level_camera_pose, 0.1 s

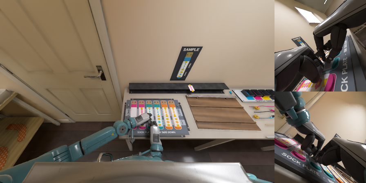R 94 599 225, 0 64 77, 12 -76 64, 0, tips 15 41 125, 17 54 126, 7 44 67. L 87 611 261, 52 80 30, -69 60 -40, 0, tips 21 -44 80, 17 -50 125, 6 -43 75. Base. Head 0 50. Camera 629, 0 77 64, 100 0 0
R523650306500564577512424564000t500500500i500500500m500500500 L522653315552580530431560460000t500500500i500500500m500500500 B500500500 E500500

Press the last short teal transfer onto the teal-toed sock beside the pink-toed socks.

R523649306500564576512424564000t500498500i500503500 L521655315551581529430559460000i500502500
